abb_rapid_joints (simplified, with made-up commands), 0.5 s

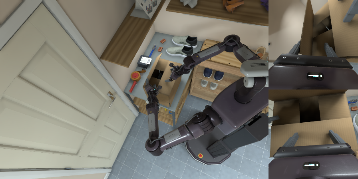R joints 87 16 -100 91 -49 -29 -54, 571 86 1131, 53 32 -78, 51 -86 0, 110. L joints 40 79 -63 112 -5 -9 -161, 591 257 1170, 81 -41 -42, -56 -33 -76, 80. Torso joints 930. Base. Camera -23 481 2394, 47 -6 -88, -53 -82 -23
T_ROB_R: MoveAbsJ [87.3,15.6,-99.7,91.3,-49.4,-28.6,-53.6], v10, fine, tool0;
T_ROB_R: g_MoveTo 109.9;
T_ROB_L: MoveAbsJ [40.3,78.5,-63.3,112.1,-5.4,-8.7,-161.5], v10, fine, tool0;
T_ROB_L: g_MoveTo 79.9;
Set_torso [930.1];
Set_base [0.0,0.0,0.0];

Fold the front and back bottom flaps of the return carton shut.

T_ROB_R: MoveAbsJ [87.1,15.6,-99.9,90.9,-49.3,-28.4,-53.9], v10, fine, tool0;
T_ROB_R: g_MoveTo 110.0;
T_ROB_L: MoveAbsJ [42.9,78.4,-61.4,110.9,-14.0,-5.7,-153.6], v30, fine, tool0;
T_ROB_L: g_MoveTo 79.8;
Set_base [0.0,-0.2,0.0];
